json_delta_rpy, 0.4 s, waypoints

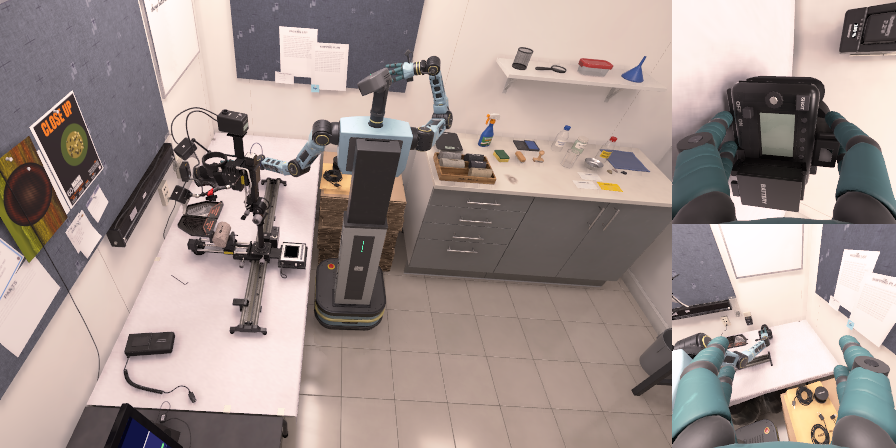R 340 -60 704, 24 91 -34, 96 -28 -7, 112, tips 19 -66 131, 19 66 131, -19 66 131, -19 -66 131. L 326 763 69, 3 91 -41, 1 41 91, 98, tips 19 52 134, 19 -62 132, -19 -62 132, -19 66 130. Base. Camera -1540 275 1461, 73 -7 -68, -1 -100 8

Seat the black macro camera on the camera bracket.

{"right": {"position": {"x": -0.4, "y": -0.8, "z": 0.0}, "rotation": {"roll": 0.1, "pitch": -0.1, "yaw": 0.0}}, "left": {"position": {"x": -0.2, "y": -2.0, "z": -1.5}, "rotation": {"roll": 0.8, "pitch": 0.0, "yaw": -0.1}, "grip": 1.00, "thumb": {"thumb_x": 0.0, "thumb_y": 11.9, "thumb_z": -2.8}, "index": {"index_x": 0.0, "index_y": -2.0, "index_z": -1.3}, "middle": {"middle_x": 0.0, "middle_y": -1.0, "middle_z": -0.2}, "ring": {"ring_x": 0.0, "ring_y": -3.6, "ring_z": 0.9}}, "base": {"forward": -0.2, "left": 0.0, "turn_left": 0.0}}
